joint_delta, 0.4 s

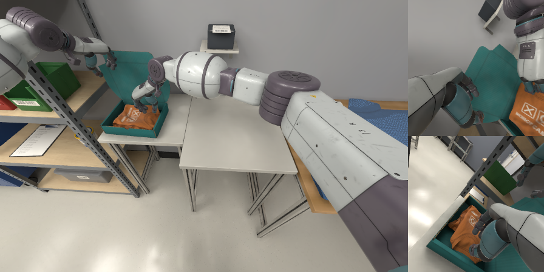R joints 109 4 -89 65 92 -48 -30, 820 276 108, 16 0 -99, 11 99 2, 26, tips 21 35 153, 30 81 154, 5 82 155. L joints 104 64 -67 93 65 -50 -5, 880 435 285, 37 24 -90, -83 52 -20, 39, tips 21 -28 153, 30 -88 154, 5 -88 155. Torso joints 432. Base. Head 0 48. Camera 217 0 583, 67 0 -74, 0 -100 0

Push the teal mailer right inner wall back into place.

R499527503514516494483503t500498500i500502500m500502500 L499500499500500501500501t500500500i500500500m500500500 T501 B500500500
